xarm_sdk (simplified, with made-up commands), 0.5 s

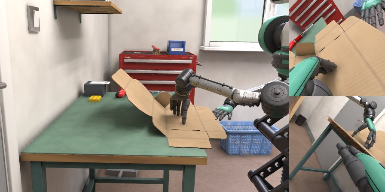R 290 -171 686, 26 38 -89, 48 74 47, 29, tips 56 104 74, 27 143 97, 4 153 102, -18 145 97, -40 123 85. L 516 27 795, 2 -3 -100, -4 100 -3, 96, tips 15 11 123, 21 -106 124, 4 -106 125, -12 -107 121, -28 -104 102. Base. Camera 624 1189 1152, 5 -97 -22, -100 -6 2
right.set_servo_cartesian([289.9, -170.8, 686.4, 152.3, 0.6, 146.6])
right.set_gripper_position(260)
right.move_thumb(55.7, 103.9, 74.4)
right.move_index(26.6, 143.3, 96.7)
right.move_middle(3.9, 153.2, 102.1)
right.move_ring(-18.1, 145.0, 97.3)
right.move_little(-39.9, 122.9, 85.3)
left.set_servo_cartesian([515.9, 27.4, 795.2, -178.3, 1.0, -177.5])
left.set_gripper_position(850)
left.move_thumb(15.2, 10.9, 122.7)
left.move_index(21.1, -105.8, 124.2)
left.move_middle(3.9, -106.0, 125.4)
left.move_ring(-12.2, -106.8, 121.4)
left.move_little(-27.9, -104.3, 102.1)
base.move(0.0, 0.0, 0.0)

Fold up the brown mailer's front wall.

right.set_servo_cartesian([309.5, -137.9, 749.7, 157.3, -3.5, 148.6])
right.set_gripper_position(261)
right.move_thumb(55.8, 104.2, 74.5)
right.move_middle(3.8, 152.9, 102.1)
right.move_ring(-18.1, 144.9, 97.4)
left.set_servo_cartesian([515.7, 30.3, 783.8, -179.2, 0.3, -177.5])
left.set_gripper_position(769)
left.move_thumb(13.2, 7.8, 122.9)
left.move_index(21.0, -105.8, 124.3)
left.move_middle(3.9, -103.0, 126.2)
left.move_ring(-12.1, -107.3, 121.5)
left.move_little(-27.8, -104.2, 102.1)
